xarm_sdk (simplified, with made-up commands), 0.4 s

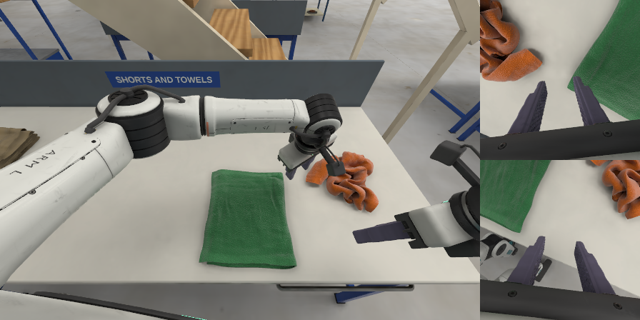R 336 -233 962, 20 22 -95, 40 -91 -13, 50. L 528 -102 906, 30 -7 -95, -60 76 -24, 45. Base. Head 9 49. Camera 147 12 1360, 65 10 -75, 15 -99 0
right.set_servo_cartesian([336.2, -233.2, 962.3, -172.2, -15.5, 21.4])
right.set_gripper_position(330)
left.set_servo_cartesian([527.9, -101.9, 906.0, -165.8, 10.7, -138.8])
left.set_gripper_position(297)
base.move(0.0, 0.0, 0.0)
head.move(8.7, 48.7)

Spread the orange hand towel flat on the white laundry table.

right.set_servo_cartesian([353.0, -246.7, 953.5, -171.4, -14.1, 10.9])
left.set_servo_cartesian([527.9, -101.8, 906.1, -165.8, 10.7, -138.9])
base.move(-0.1, 0.0, 0.0)
